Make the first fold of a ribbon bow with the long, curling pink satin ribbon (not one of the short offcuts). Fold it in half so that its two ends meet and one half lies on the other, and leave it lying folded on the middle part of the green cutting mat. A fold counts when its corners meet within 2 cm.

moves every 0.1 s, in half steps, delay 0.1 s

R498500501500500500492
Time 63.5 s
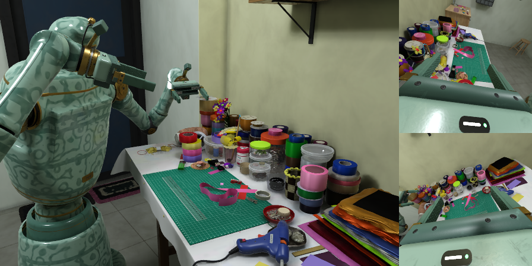C518 R470531445587536534532511406110e389565390 L495565563535529411407503465110e439610626

R506510503499500503500
R519528506496502509482 L498498501
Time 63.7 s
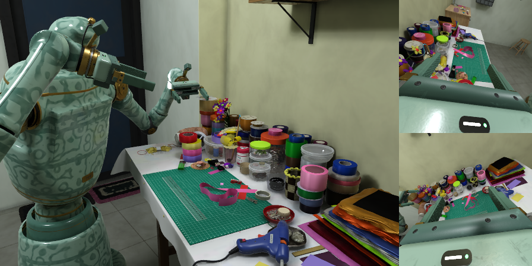C518 R470531445587536534532511406102e389565390 L495565563535529411407503465110e439610626

R534550509492504515500
R546570514491506521483
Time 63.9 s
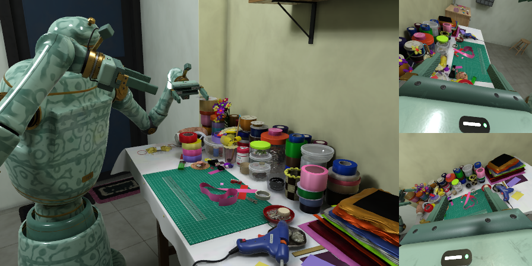C518 R472535445586540532530511405084e390565390 L495565563535529411407503465110e439610626

R554582517488506524500
R555584518487506527483 L500500500
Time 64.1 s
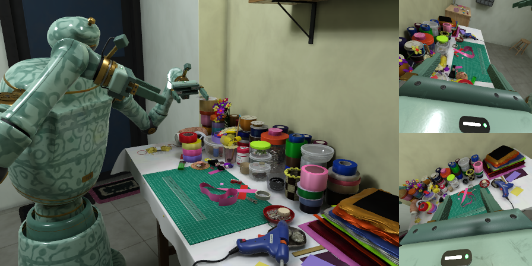C518 R478543447583548529528510404067e393565391 L495565563535529411407503464110e439610626

R553584519487506527500
R553586519489506526483
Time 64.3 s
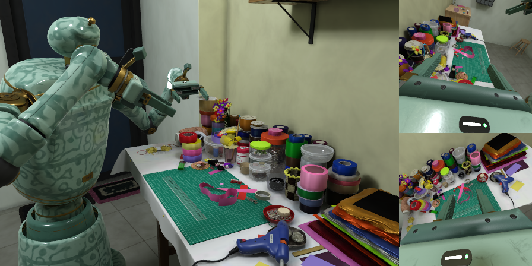C518 R484552449578558525525508403050e399564394 L495565563535529411407503464110e439610626

R551586518489506526500
R548588518487508527492
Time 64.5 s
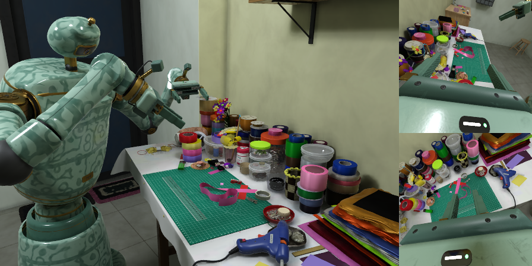C518 R490562451572566521522506403033e404564396 L495565563535529411407503464110e439610626

R544590520486508525500
R542590519488506524500
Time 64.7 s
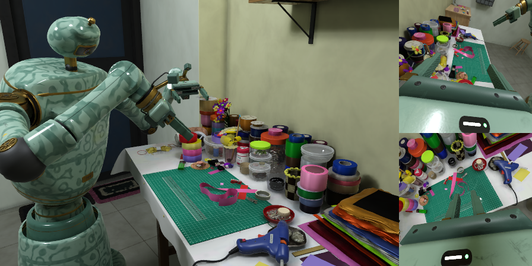C518 R495571453566574515519503402025e410564400 L495565563535529411407503464110e439610626

R537590514488506524500
R534594513488506524500
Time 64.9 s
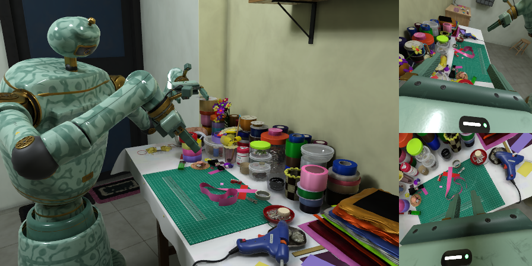C518 R499581455559580511517501401025e415565403 L495565563535529411407503464110e439610626

R530594514490506524500
R527596513490506524500e537506539
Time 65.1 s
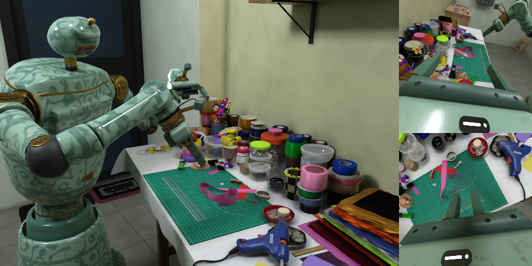C518 R503591456552585506515498401025e420566408 L495565563535529411407503464110e439610626

R521584509491506518500
R513564507494504514500
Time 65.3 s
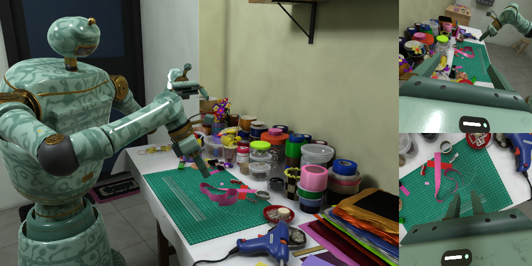C518 R506601457544590502513496401025e424567412 L495565563535529411407503464110e439610626

R505538502496502509500
R503516501
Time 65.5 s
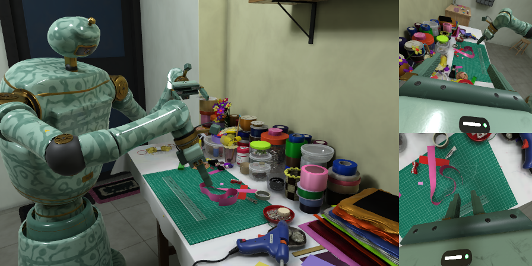C518 R507607458540592500512494401025e426568415 L495565563535529411407503464110e439610626

R498502501
hold
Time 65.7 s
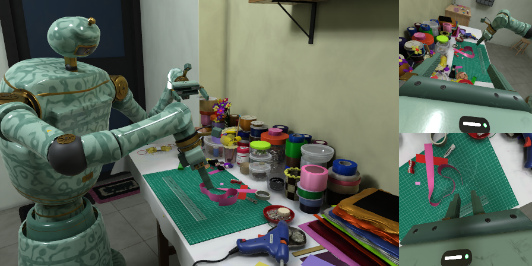C518 R507609458539592499512494401025e427568416 L495565563535529411407503465110e439610626

hold
R503506501
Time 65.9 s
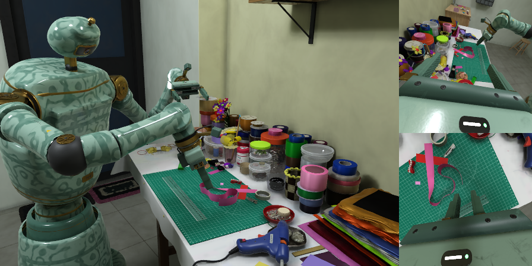C518 R507609458540592499512494401025e427568416 L495565563535529411407503465110e439610626

R504518500500504500500e503496501
R507532501500506500500e502502504
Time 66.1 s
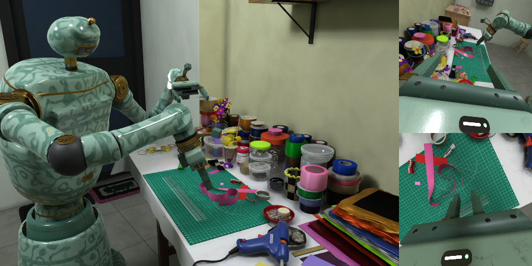C518 R507610458540592499512494401025e427568416 L495565563535529411407503465110e439610626

R509542500500506500500e502514508
R511546499
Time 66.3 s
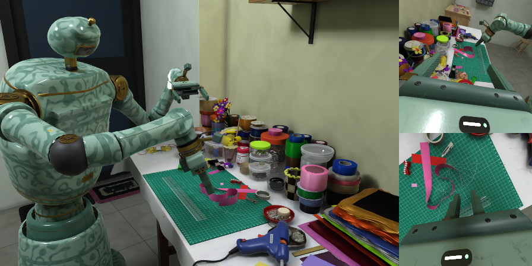C518 R508614458539592498509494401025e427568417 L495565563535529411407503465110e439610626

R512546501
R517536502
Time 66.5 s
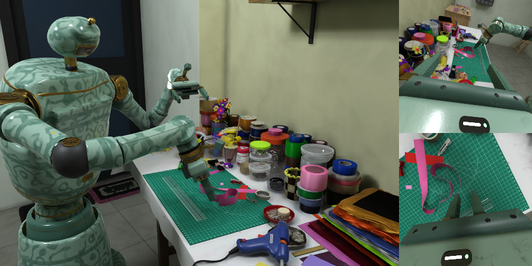C518 R510619458539592497508494401025e428571418 L495565563535529411407503465110e439610626

R522526502
R526514502
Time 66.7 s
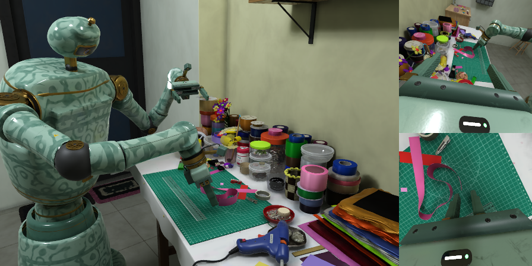C518 R512623458539592497508494401025e429573420 L495565563535529411407503465110e439610626

R529508503
R523504501
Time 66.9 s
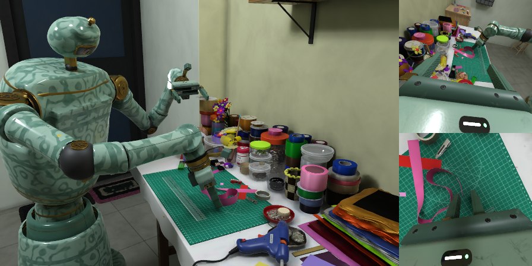C518 R515624458539592497508494401025e430574422 L495565563535529411407503464110e439610626

R519502501500500500489
R511500503
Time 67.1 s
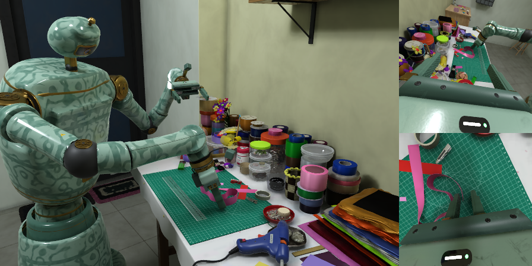C518 R517625458539592498508494401020e431574425 L495565563535529411407503465110e439610626

R504500503499500498486
R499500503
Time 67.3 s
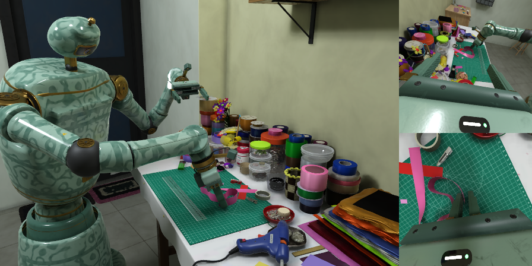C518 R518625459539592498508494401002e432574426 L495565563535529411407503465110e439610626

R497500504
R498500505
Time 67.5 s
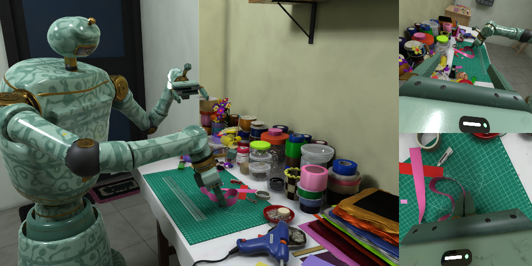C518 R518625459540592497508493401002e432574426 L495565563535529411407503465110e439610626

hold
R499498503
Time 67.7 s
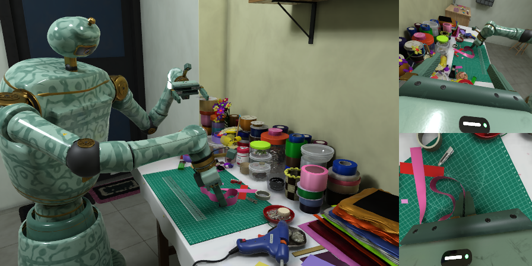C518 R518625459540592497508493401002e432574427 L495565563535529411407503465110e439610626

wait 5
R498498501
hold
hold
R499496498
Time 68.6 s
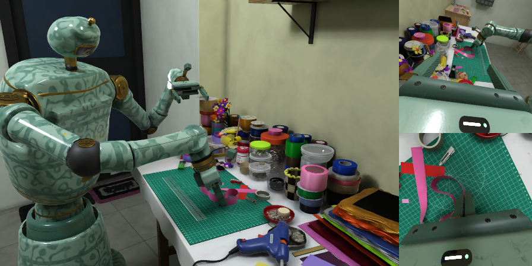C518 R518625460540592497508493401002e433574427 L495565563535529411407503465110e439610626

R499480498497494499500
R498460501494488497500
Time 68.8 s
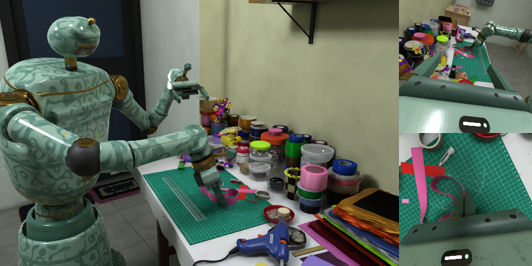C518 R518624460540592497509493401002e433574427 L495565563535529411407503465110e439610626

R498436501489480492500
R500420500486472491500
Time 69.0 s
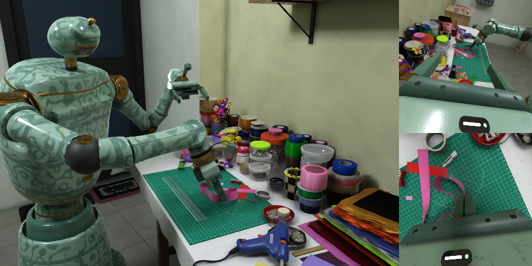C518 R518619460541591497514490401002e433572426 L495565563535529411407503465110e439610626

R500412500485468492500
R500412500484470491500
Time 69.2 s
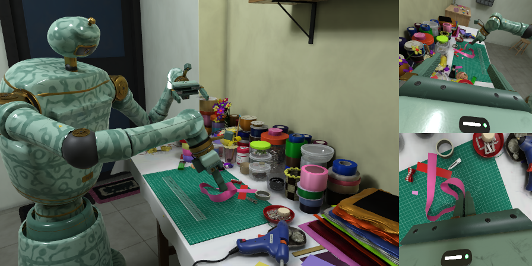C518 R518610460545589497524484404002e432567423 L495565563535529411407503465110e439610626

R500412500485470490500
R499410498484468491500
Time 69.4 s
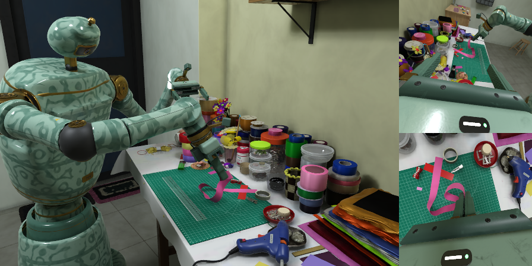C518 R518601460549587497534477409002e432561422 L495565563535529411407503465110e439610626

R500410496484470491500
R501410493484470491500
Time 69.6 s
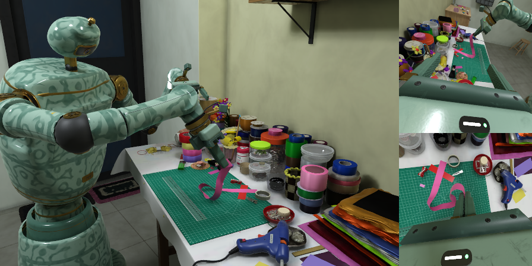C518 R518592459552585497543471415002e431556420 L495565563535529411407503465110e439610626

R503408489484470491500
R504408486486470491500
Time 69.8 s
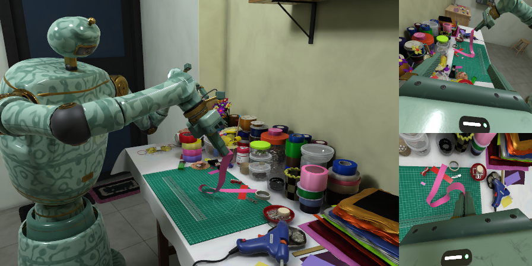C518 R519582458555583498551464422002e430551419 L495565563535529411407503465110e439610626

R506408486486470491500
R506408486484470491500
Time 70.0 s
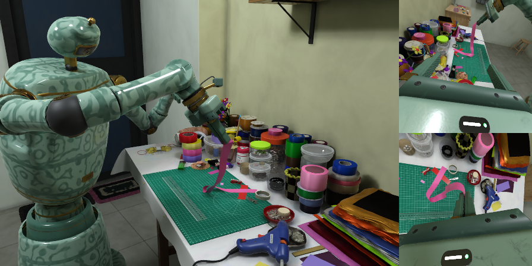C518 R519572457558582500558459430002e429546418 L495565563535529411407503465110e439610626

R504408486483470489500
R503406485484470491500
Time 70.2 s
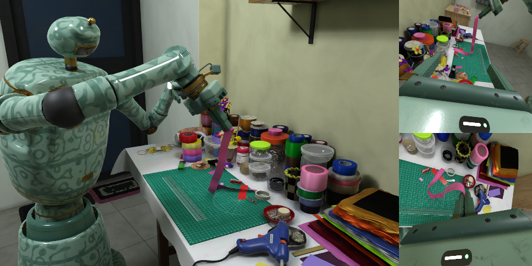C518 R520563455560580502564453440002e428541418 L495565563535529411407503465110e439610626

R503408485485470490500
R504410486485470490500
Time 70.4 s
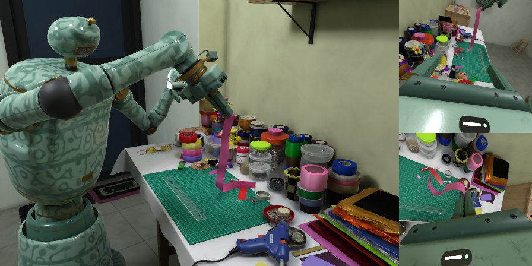C518 R520553454563578504569447450002e426536418 L495565563535529411407503465110e439610626

R504408486484470491500
R502406487484470491500
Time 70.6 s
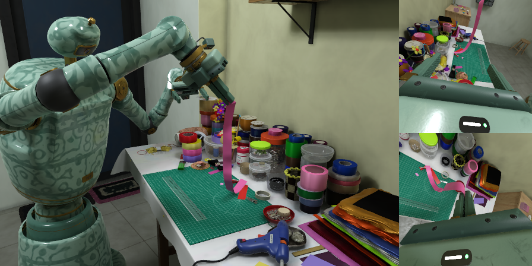C518 R521544452565576508572442461002e425532419 L495565563535529411407503465110e439610626

R503408485484470491500
R503414485485472490500
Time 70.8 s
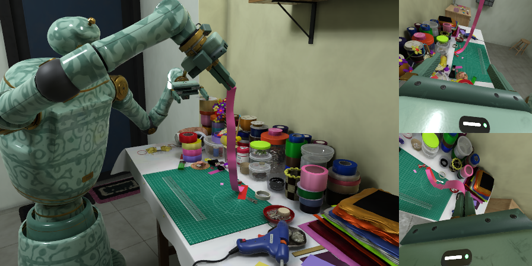C518 R521534451567574511573438472002e425527421 L495565563535529411407503465110e439610626

R504414482486474491500
R505416484486476491500
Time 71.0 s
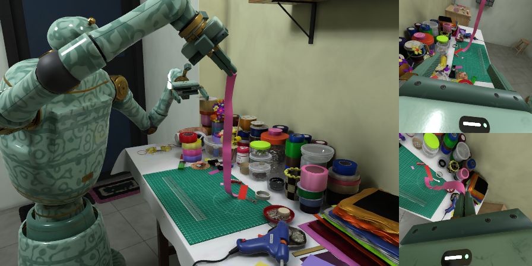C518 R522525449568572514574434483002e424523423 L495565563535529411407503465110e439610626

R502430487489480492500
R502450490490486494500
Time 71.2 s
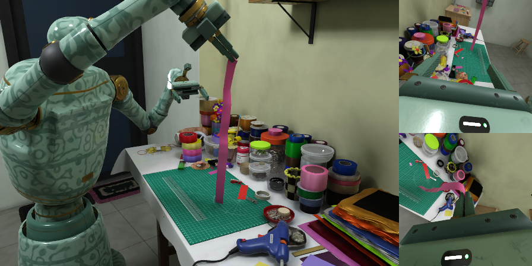C518 R522516447568571517573432492002e425518428 L495565563535529411407503464110e439610626

R500474496
hold
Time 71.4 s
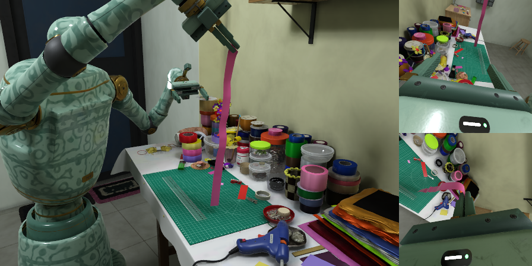C518 R523512446569570518572431497002e425515433 L495565563535529411407503465110e439610626

R500498500500500500500
R499500498
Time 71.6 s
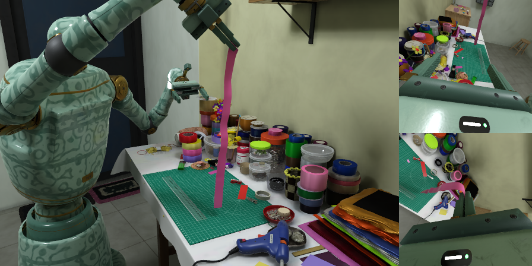C518 R523511447569570517572431497002e425514434 L495565563535529411407503465110e439610626

hold
hold
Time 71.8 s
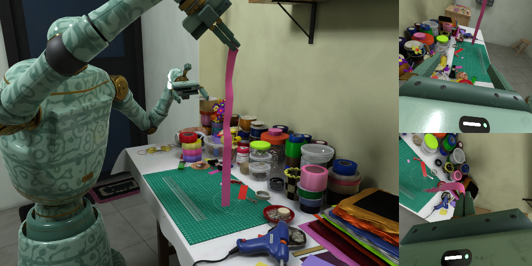C518 R523511447569571518572431497002e426514434 L495565563535529411407503465110e439610626

hold
R495504516
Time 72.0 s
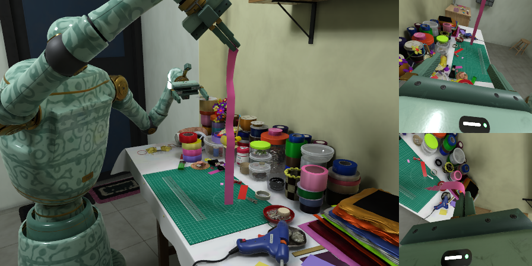C518 R523511446569571518572431497002e426514434 L495565563535529411407503465110e439610626

R487512536
R480522556
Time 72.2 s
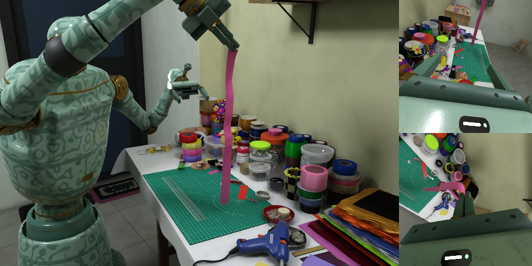C518 R522512449569571517572431497002e425514433 L495565563535529411407503465110e439610626

R476530569500498500500
R474532579
